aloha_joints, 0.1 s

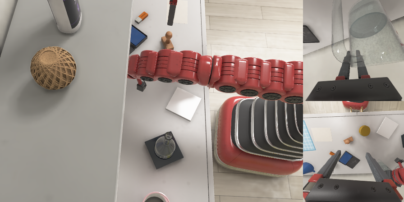R joints 2 35 -13 5 7 -40 26, 679 16 236, 0 0 -100, 0 100 0, 80. L joints 38 26 -19 2 7 -12 -24, 897 215 114, 77 -16 -62, 25 96 7, 16. Torso joints 726. Camera 674 684 962, 2 -42 -91, -99 -16 5
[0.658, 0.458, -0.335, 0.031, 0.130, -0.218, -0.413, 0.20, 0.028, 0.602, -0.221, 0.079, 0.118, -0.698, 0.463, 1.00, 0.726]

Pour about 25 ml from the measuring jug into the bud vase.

[0.761, 0.444, -0.405, 0.058, 0.036, -0.247, -0.352, 0.00, 0.029, 0.602, -0.221, 0.080, 0.118, -0.700, 0.463, 1.00, 0.726]
